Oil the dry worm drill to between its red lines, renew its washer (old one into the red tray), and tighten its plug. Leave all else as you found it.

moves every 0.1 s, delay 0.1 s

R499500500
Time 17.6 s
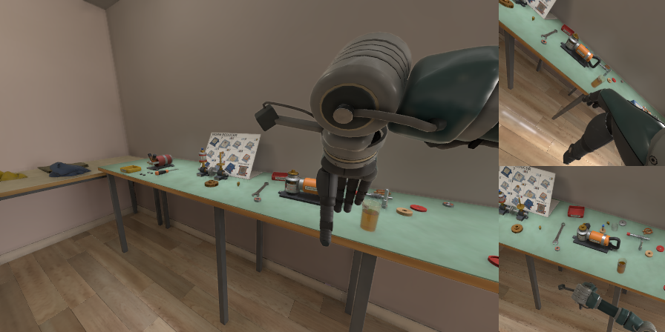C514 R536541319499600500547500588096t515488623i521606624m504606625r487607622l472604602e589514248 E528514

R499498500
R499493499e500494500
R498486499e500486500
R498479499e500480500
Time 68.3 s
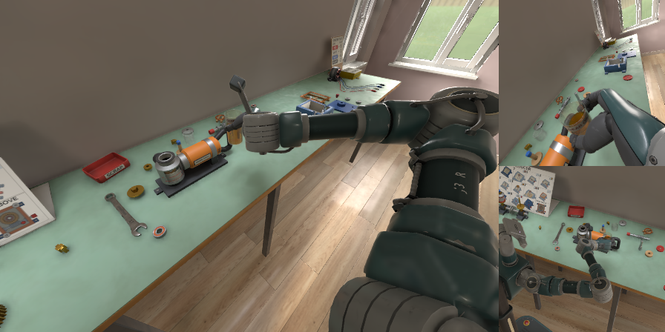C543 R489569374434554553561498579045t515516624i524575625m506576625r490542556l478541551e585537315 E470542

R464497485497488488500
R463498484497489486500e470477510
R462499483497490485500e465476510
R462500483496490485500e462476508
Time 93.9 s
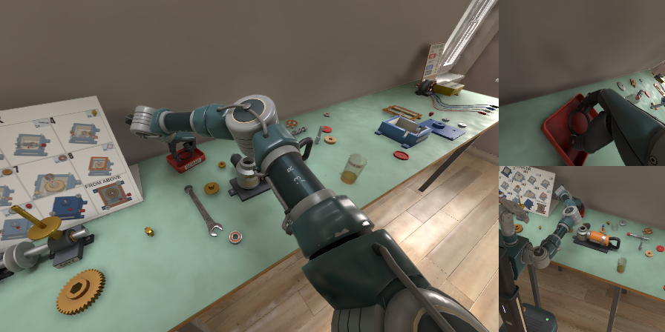C543 R440610387498600502543499590052t515513625i524580626m506580626r490541561l479540555e504547327 E470542

Rt500501500i500499500m500499500
R500501498t500499500i500501500m500501500
Rt500499500i500502500m500502500
Rt500498500i500503500m500502500
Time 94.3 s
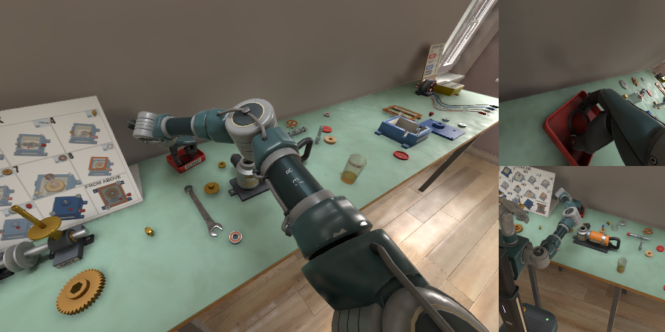C543 R440613387498600503543499590053t515512625i524580626m506581626r490541561l479540555e504548327 E470542

Rt500497500i500503500m500503500
Rt500496500i500505500m500505500r500500501l500500501
Rm500504500r500500502l500500502
Rr500499503l500499503
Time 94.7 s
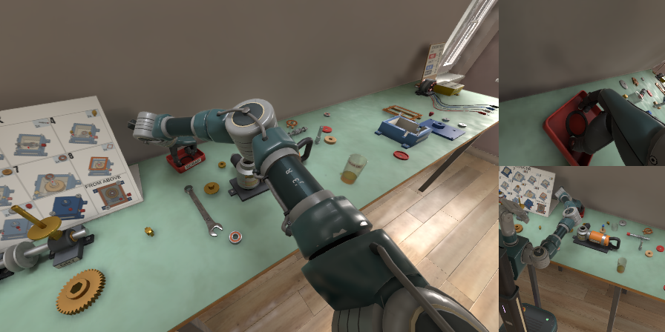C543 R440613387498600503543499590059t515510625i524583626m507584626r490541561l479540555e504548327 E470542

Rr500499503
Rr500500502l500499502
Rr500500502
hold
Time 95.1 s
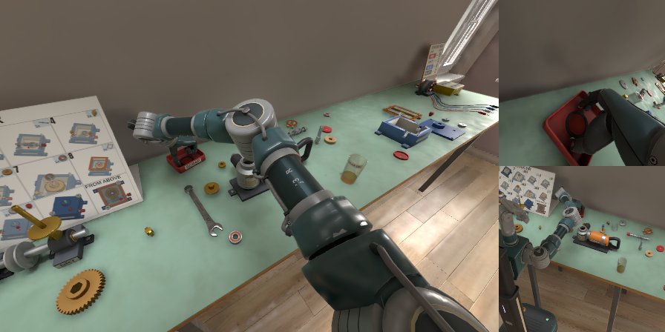C543 R440613387498600503543499590063t515508625i524586626m507586626r490540564l478539558e504548327 E470542

Rm500499500
Rl501500501
hold
hold
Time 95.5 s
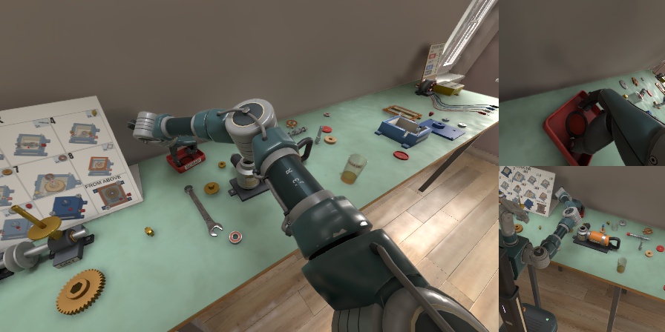C543 R440613387498600503543499590063t515508625i524586626m507586626r490540566l478539559e504548327 E470542

R500492499
R500482499
R500468498
R500457498
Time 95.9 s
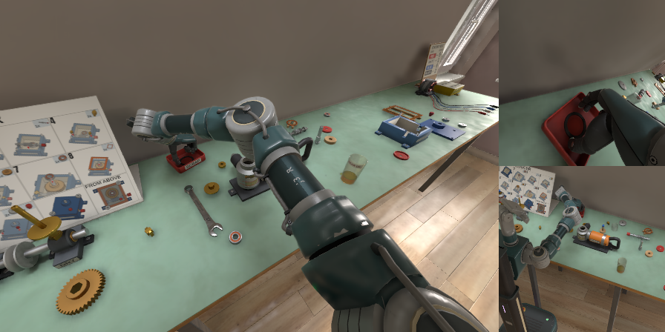C543 R440609387498600502543499590063t515508625i524586626m507586626r490540566l479539560e505546327 E470542

R500450499
R500450499
R500456498
R500464498
